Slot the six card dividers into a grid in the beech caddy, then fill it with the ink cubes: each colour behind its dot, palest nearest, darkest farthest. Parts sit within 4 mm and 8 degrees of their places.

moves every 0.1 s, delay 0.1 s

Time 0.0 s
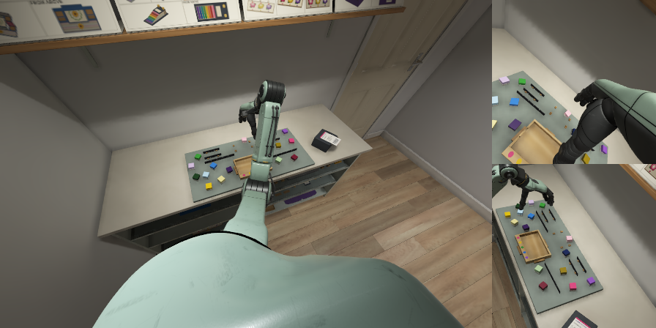C553 R508631403500600500454500589115t519487648i527625649m505626650r484626645e514634318

hold
Rm500498500
Ri497500500m500477498r500488501
Ri495500500m501448482r500451492
Ri493500499m502435455r502430465
Rm502453450r503440438
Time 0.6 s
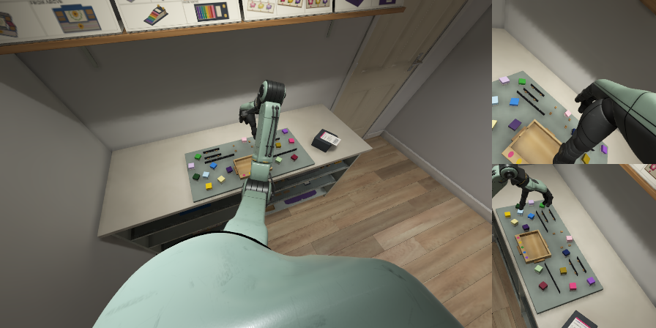C553 R508631403500600500454500589099t519487648i524624649m506586640r483593643e514634318

Rm502479464r504472444
Rm501495485r501494469
Rm500498492
Ri500501500m500500494
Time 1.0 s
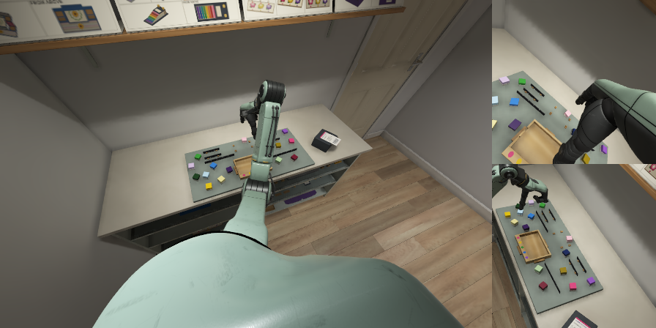C553 R508631403500600500454500589081t520487647i520621650m508552595r487549581e514634318

R498505500500501500500t500503501i500497500
R494512499501502500500t500507501i500494500
R489521498501503501500t500510501i500491500
R484530497501505501500t500511500i500490500
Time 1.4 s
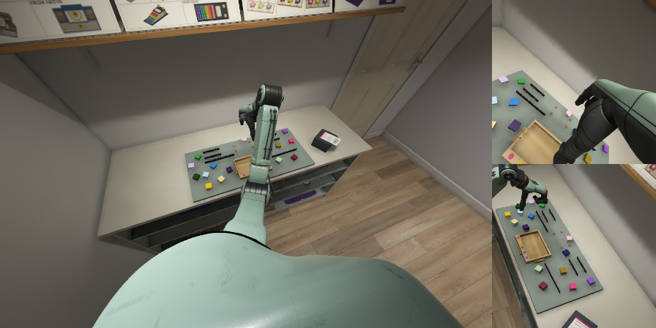C553 R506635403500600501456499590073t520492649i520616650m508552590r486548580e513636316

R481539497502507501500t500510500i500490500
R479544496503507501500t500510500i500489500
R477545496503507501500t500511500i500489500
R477545496503508501500t500511500i500489500
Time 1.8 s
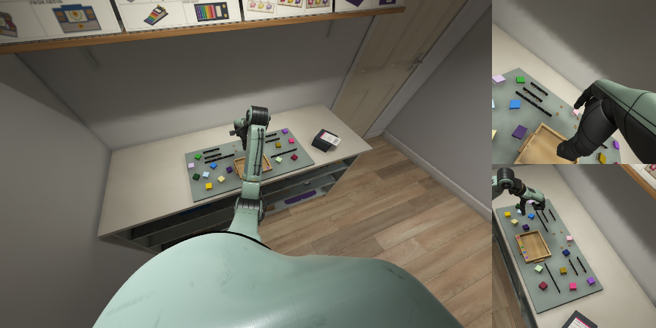C553 R497653401498600504465496594054t520505649i520602650m508552590r486548580e507646306

R478546496503508501500t500511500i500489500
R478546496502508501500t500510500i500489500
R479542496502507501500t500510500i500489500
R481537497503506500500t500510500i500489500
